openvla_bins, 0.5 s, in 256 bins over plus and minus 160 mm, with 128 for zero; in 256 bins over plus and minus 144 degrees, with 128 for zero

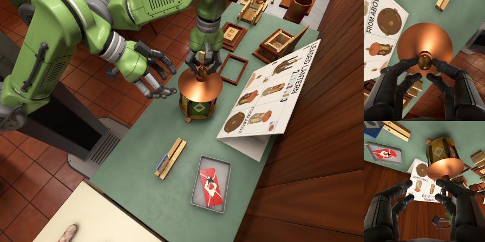R -40 -106 481, 65 30 70, -3 -91 42, 47, tips 18 -32 147, 18 32 146, -18 31 147, -18 -31 147. L 69 -182 585, 1 43 90, -100 -2 2, 26, tips 19 21 147, 18 -21 147, -18 -13 147, -18 13 147. Base. Camera 703, -1 -42 -91

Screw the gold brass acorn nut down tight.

128 128 128 128 128 128 95 128 128 128 128 128 128 128 128 128 128 128 128 121 129 127 128 118 106 49 128 127 128 128 129 127 128 133 127 128 123 127 128 128 128
